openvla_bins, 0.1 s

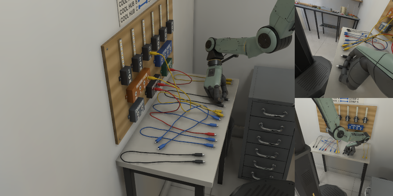R 350 12 1418, 39 87 31, -56 49 -66, 0, tips 23 44 127, 25 69 128, 8 52 77, -13 50 70. Base. Camera 780, -6 -85 -53

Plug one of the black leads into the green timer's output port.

128 124 126 128 128 128 0 128 126 128 128 130 129 128 128 128 128 128 128 128 128 128
